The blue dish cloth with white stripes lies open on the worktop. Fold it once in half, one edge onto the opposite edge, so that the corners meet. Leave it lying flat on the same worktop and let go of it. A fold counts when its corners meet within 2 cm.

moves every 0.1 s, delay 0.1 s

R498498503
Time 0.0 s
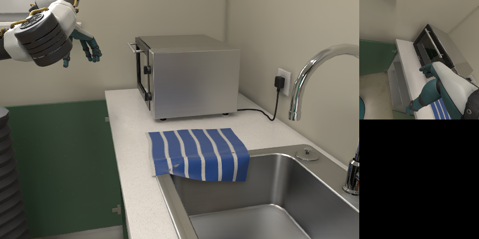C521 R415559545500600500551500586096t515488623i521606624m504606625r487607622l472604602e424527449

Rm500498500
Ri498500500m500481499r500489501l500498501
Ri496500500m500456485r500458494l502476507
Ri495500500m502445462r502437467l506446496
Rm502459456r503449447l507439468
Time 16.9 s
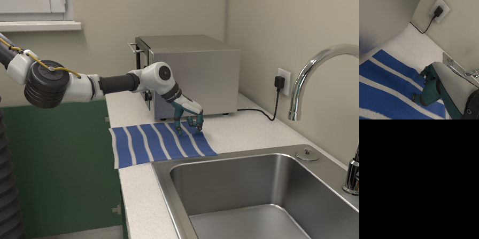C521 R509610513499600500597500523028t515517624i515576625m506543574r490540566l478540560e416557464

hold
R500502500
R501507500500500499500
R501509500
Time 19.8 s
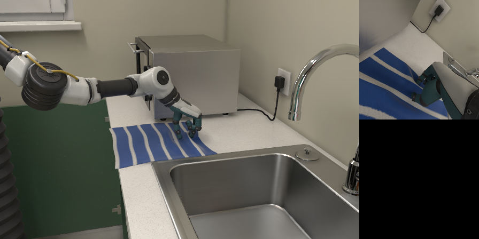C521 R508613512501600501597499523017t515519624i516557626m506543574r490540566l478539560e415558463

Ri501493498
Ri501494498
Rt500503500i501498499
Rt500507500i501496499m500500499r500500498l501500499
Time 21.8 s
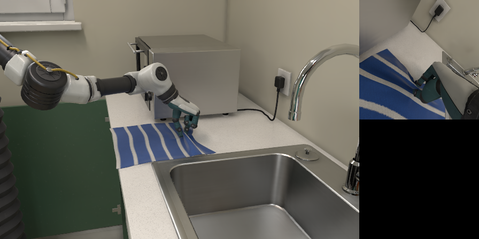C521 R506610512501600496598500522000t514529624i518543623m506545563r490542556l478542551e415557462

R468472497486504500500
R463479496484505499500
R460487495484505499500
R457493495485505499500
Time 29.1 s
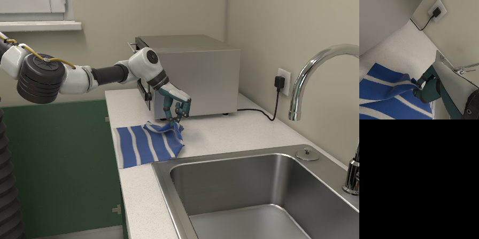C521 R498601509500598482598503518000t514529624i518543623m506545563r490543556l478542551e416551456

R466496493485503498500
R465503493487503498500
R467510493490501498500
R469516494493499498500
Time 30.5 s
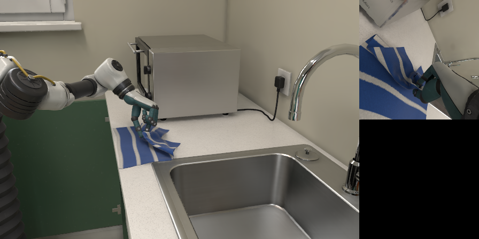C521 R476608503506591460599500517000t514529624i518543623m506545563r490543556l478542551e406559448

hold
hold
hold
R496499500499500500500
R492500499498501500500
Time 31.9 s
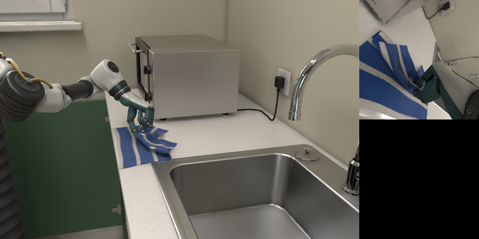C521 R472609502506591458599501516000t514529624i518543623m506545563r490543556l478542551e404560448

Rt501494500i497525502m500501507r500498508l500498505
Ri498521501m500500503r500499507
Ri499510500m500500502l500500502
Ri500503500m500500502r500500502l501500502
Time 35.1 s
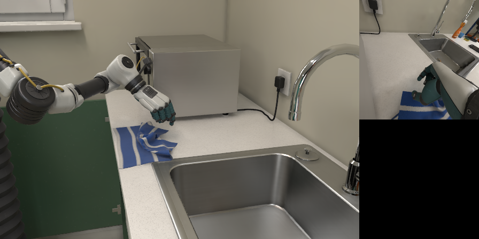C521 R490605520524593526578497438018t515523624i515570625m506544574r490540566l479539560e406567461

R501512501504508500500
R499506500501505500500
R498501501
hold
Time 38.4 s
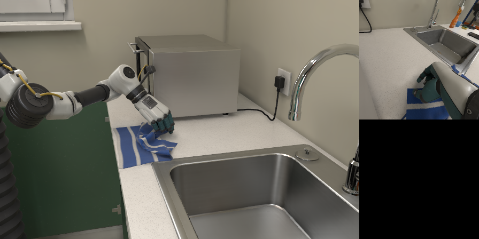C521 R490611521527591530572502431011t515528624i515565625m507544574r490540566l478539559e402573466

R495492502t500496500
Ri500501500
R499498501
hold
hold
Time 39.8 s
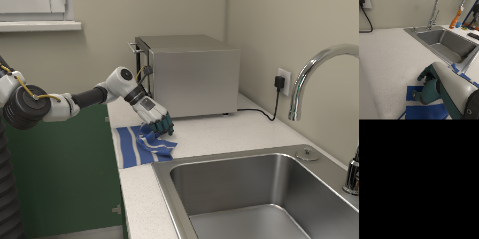C521 R489613522528591530573500431018t516524624i515570625m507544574r490540566l478539559e401574467

R498502502t500507499i501494499m500500499r500501498
R497501503t500512498i501489498m500500497r500500497l501500497
R497501503t500513497i501488497
R497500503t500511498i501491498m500500497r500500497l501501497
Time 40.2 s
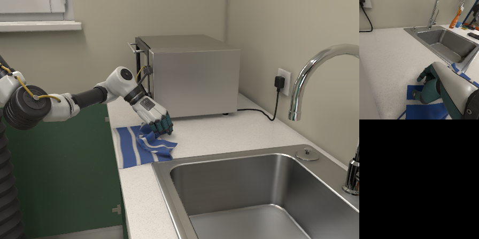C521 R488614522528591530572500431011t516528624i516564624m507544573r490540565l479539559e400574467

R497500502t500507498i501494498m500500497r500500497l501501497
R500498500t500505499m500500497
Ri500497499m500500497r499500497l500500498
Rt500502500i500498500m500500497r499500497l500500498
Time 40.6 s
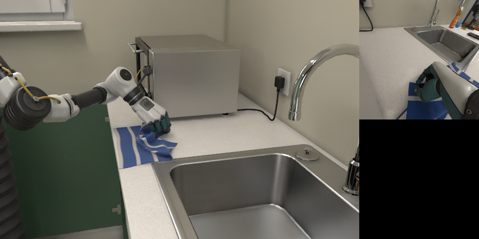C521 R488614523528591529572500431000t517539621i517555622m507544569r491540561l479540555e400575468

Rt500502500m500500497l500500498
Rt500503499i500498500m500500497r500501498l500501498
R498495501502502499500t500502500i500499500m500500499l500500499
R497491501504507497500t499496502i499504502m500500502r500500502l500500503
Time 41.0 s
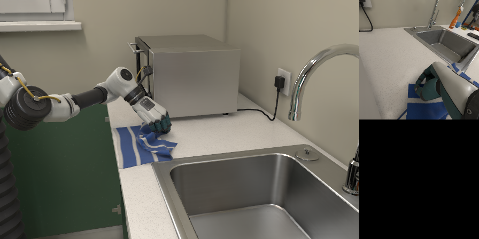C521 R488614523528591529572500431000t516541621i517554622m507544565r490540558l479540552e400575468

R495488501504511496500t499487503i499513503m499499508r500499506l500499504
R492489503503513496500t499485503i498515503l500499507
R492492504502511497500m500500504
R495495503501506499500m500500502r500500502
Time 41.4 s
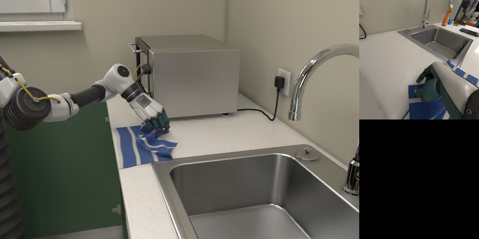C521 R487610523536588529562500422008t515531624i516564625m506543571r490540563l478539556e399576469

Rt500498500i500501500m500500502r500500502
R499499500
hold
Rr500501501
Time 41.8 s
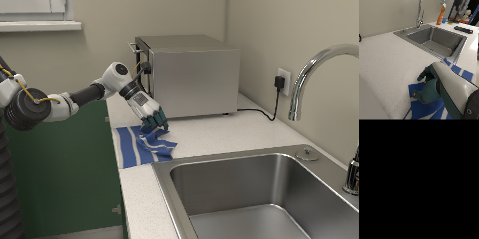C521 R486609524539588528558501419016t515525625i515569626m506543574r490540565l478539559e398577472

hold
R499501501
R499506501
R499510502499500499500
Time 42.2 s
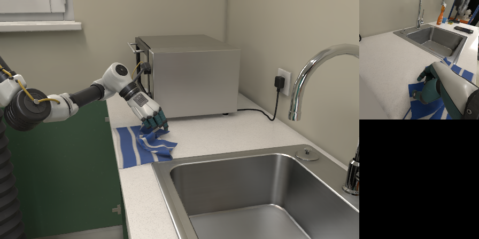C521 R486610524538588528558501419016t515525625i515569626m506543574r490540566l478539559e398577472

R499512502
R498510502
R498506500
hold
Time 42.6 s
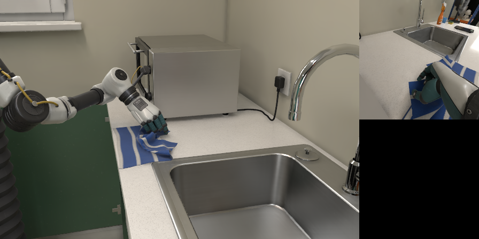C521 R486613524540587528558499419015t516526624i516569626m506543574r490540566l478539559e396579474

R500504500t498498500
R500503500t497498500i499500500
Rt497498500
Rt497498500
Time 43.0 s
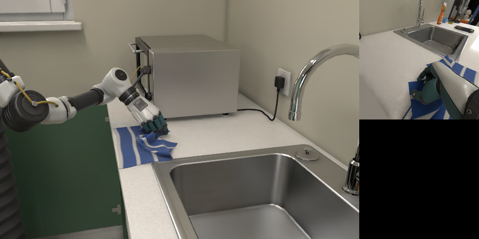C521 R486613524540587528558500419015t516525624i515568625m506543574r490540566l478539559e396579473

Rt497498500i499501500
hold
Rt498503500i500496500
hold
R499502500t499504500i500495500
Rt499505500i500494500
R499502500i500494500
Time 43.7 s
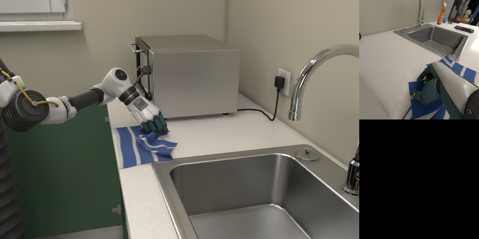C521 R486613524540587528558500419013t516526624i515566626m506543574r490540566l478539559e396579473

Rt499505500i501494500
R498502501500500501500t499504500i501492499
Rt499505500i501492499
Rt498505500i500494500
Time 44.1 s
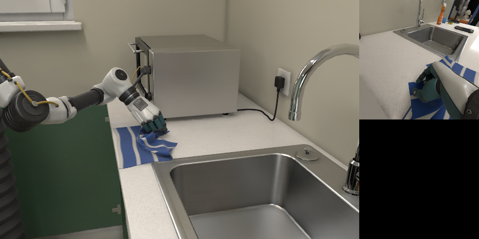C521 R486613524540588528558500419005t516531625i516560626m506543574r490540566l478539559e396579473

R500501500t498505500i500496500
Rt498506500i500495500
Rt499507499i501494499
Rt499508499
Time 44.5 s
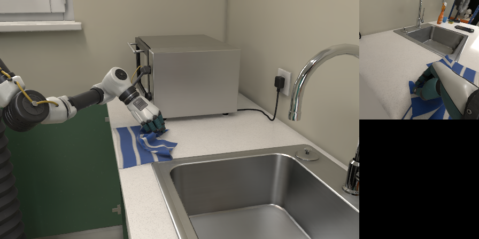C521 R486613524539588528558500419000t517534625i516553626m506543574r490540566l478539559e396579474

Rt498508499i501495499
Rt498508499
Rt498509499
Rt498507498i500498499
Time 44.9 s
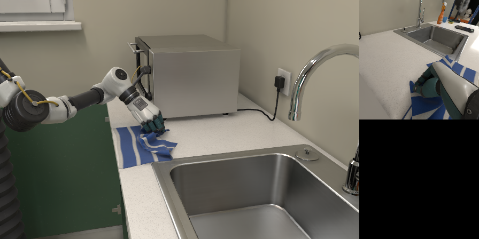C521 R486613524539588528558500419000t517537626i517551626m506543574r490540566l478539559e396579473

Rt499512496i501492497m500500499r500500499l501500499
Rt499516494i502487495m500500497r500500497l501500497
Rt500518493i503485494
Rm500500497r500500497l501500497
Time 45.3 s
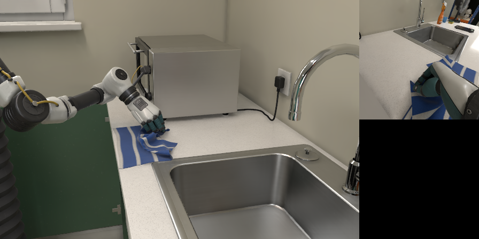C521 R486613524539588528558500419000t517538626i517551625m506543572r490540564l479539558e396579473

Rm500500497r500500497l501501497
Rm500500497r500500497
Rm500500497r500500497l500500498
Rm500500497r500500497l500500498
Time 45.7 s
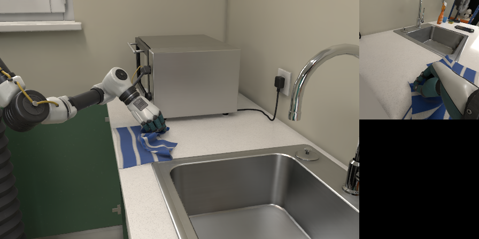C521 R486613524539588528558500419000t517540625i522551626m506543568r490540560l479540554e396579474

Rm500500497l500500498
Rm500500497r500501498l500501498
Rm500500497
R498495499500501500500m500501498r499501498l500501499
R495485500501502499500r499501499l500501499
R489474502502503498500t501513496i497488496m500502499
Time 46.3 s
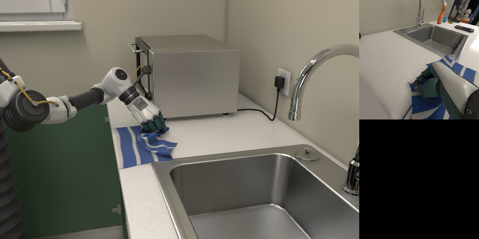C521 R485613524539588528558500418000t515541625i522550626m506544564r490541557l479541552e396579473

R480468504501504497500t503507498i497493497m500501499r500502499
R471471505500504497500t504509497i498491496
R464479506500504498500t506511496i501489495
R461489507500504499500
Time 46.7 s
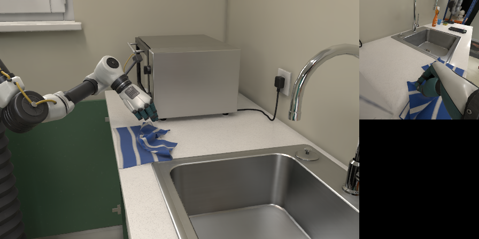C521 R478602525544586527554500416000t509544623i517549625m506545562r490543556l478541551e395579472

R459498507501504499500t508512496
R460507506502504499500
R463516506502504499500t507504499i500497499m500500499r500501499l500501499
R471521505502504499500t507502500i501499500m500500502r500500501l500500501
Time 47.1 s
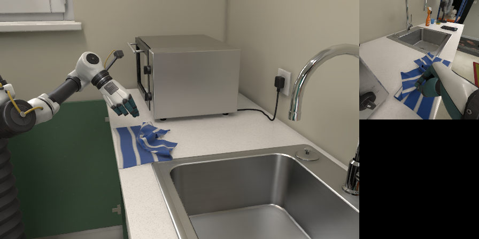C521 R462601528547584526549500413000t508544623i517548624m506545562r490543556l478541551e383586476

R481522504501503499500t506502500i501499500m500499503r500499502l500499502
R490515502t506502499m500499504r500498503l501499503
R496507501t505502499i501498499m500499503r500499503l501499503
R499501501499500500500t504500500i501500500m500500504r500499503l501499503
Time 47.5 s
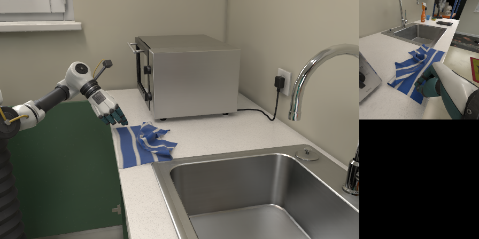C521 R453609529549583525545501411000t510543624i518550625m506544565r490542558l478541552e371591479

Rt504503499i500499499m500500503r500499503
Rt504503499r500500501
R499497500i500498499
R502490500501499500500t504502499i501498500
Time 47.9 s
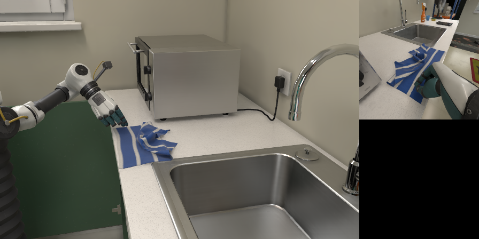C521 R453610529549584525545500411000t510543623i518550625m506544569r490541561l479540555e371591479

R507482499501498501500i501499500m500500499
R518478497499496502500t503498500i500502500m500500501r500500501l500500501
R529480496498494502500t503493501i499506501m500500503r500500502l500500502
R537486495497494502500t503485501i498519502m500500505l500499503
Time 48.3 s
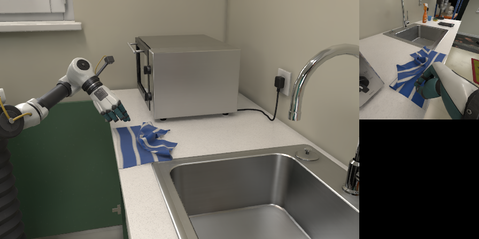C521 R457604528547584526548501412000t510541623i519548625m506544569r490541561l479540555e377589477

R539493495497495503500t503494501i499512502m500500504r500500502
R539497495497495502500t501489500i498515499r500500502l500500502
R538500495498495501500m500500501l500500502
R535507495500495501500t501494500i498506499r500500502
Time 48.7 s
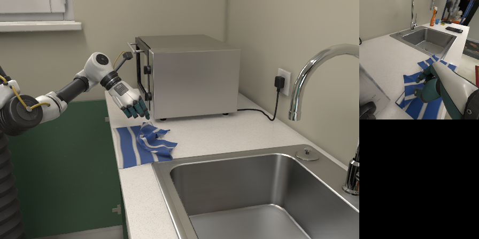C521 R473601526542587527555500416007t513531624i518562627m506544574r490541564l479539558e393581472

R530514496501495501500t501498500i499502500r500499501
R519517497500495502500i499500500
R507516499499496502500r500499501
R500509501t500501501
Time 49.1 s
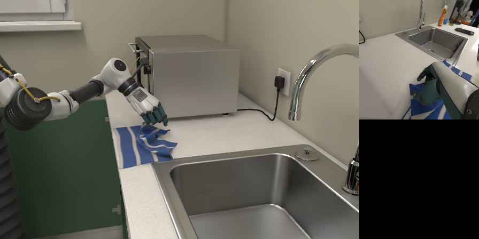C521 R486607524537588529561501421016t514525624i516569626m506544574r490541565l478539560e399576470

R498503501i499500500
hold
hold
hold
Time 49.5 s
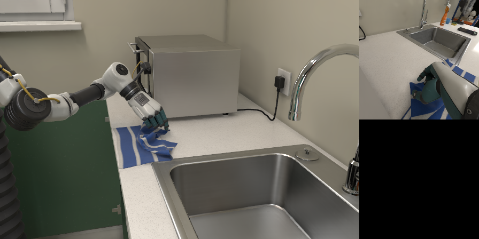C521 R486610524536588529562501422015t514526625i515569626m506544574r490540566l478539560e398577471

R499501500
R499505501
R498509501499500500500
R498509501
R498508501
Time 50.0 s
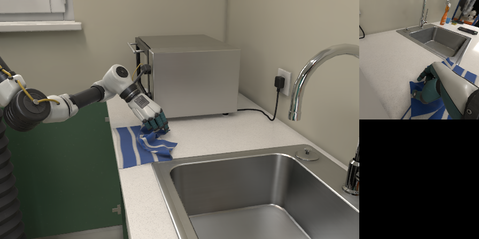C521 R486612524536589529562500422015t514526625i515569626m506544574r490540566l478539560e397578472

R499504501
R499504500500500500500i500499500
R500503500t500499500
R499502501t500504499i500494499
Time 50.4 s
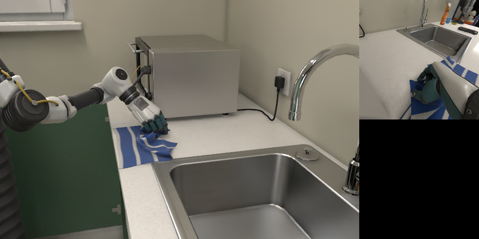C521 R486613524537588529562500422014t515527624i515569626m506544574r490540566l478539560e397578472

R498502503t500511497i501489497m500500498r500500498l501500498
R496501505t501517496i502483495m500500497r500500497
R495501505t501515496i502485496m500500497l501500497
R496499504m500500497r500500497l501500497
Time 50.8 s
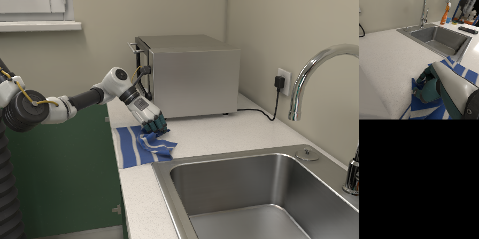C521 R485614525536589529562500422000t516535622i516558623m506544572r490540565l479539558e396579473

R496499504t500505499i501495499m500500497r500500497
Rt500507498i501493498m500500497r500500497l500500498
R498500502t500508498m500500497r500500497l500500498
Rt500510497i501490497m500500497l500500498
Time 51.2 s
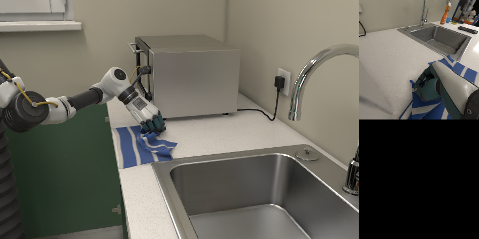C521 R484614526536589529562500422000t517540622i517555623m506544569r491540561l479539555e395580474

Ri502490496m500500497r500500497l500501498
Ri502490496m500500497r499501498l500501498
R498498501t500506498i501493498m500500497
R496491500504501498500t500505499i501494499m500501498r500501499l500501499
